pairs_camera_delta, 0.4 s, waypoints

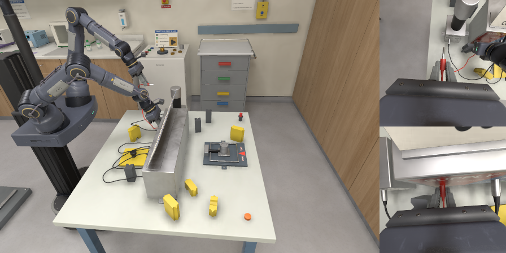R -151 3 1246, 48 75 46, -10 57 -82, 13. L -262 -258 1309, 48 75 45, -10 56 -82, 13. Base. Camera 1574, -4 -82 -57

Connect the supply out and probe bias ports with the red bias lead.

R: position x=+1 y=+0 z=-1 rotation rx=-0.2 ry=+0.1 rz=-0.1 grip=+15 | L: position x=+0 y=+0 z=+0 grip=-13 | base forward=+0 left=+0 turn_left=+0.0
